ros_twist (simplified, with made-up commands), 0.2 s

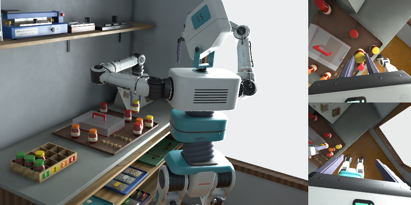R 436 -63 1277, 0 0 -100, 0 -100 0, 128. L 411 257 1028, 1 0 -100, 6 -100 0, 40. Base. Camera -1414 636 1679, 91 -25 -33, -23 -97 8

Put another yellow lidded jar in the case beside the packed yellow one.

right_twist: {linear: {x: 0.000, y: 0.000, z: 0.000}, angular: {x: 0.00, y: 0.00, z: 0.00}}
right_gripper: {position: 0.128}
left_twist: {linear: {x: -0.160, y: 0.171, z: 0.001}, angular: {x: 0.00, y: 0.00, z: 0.00}}
left_gripper: {position: 0.030}
cmd_vel: {linear: {x: 0.000, y: 0.000}, angular: {z: 0.00}}
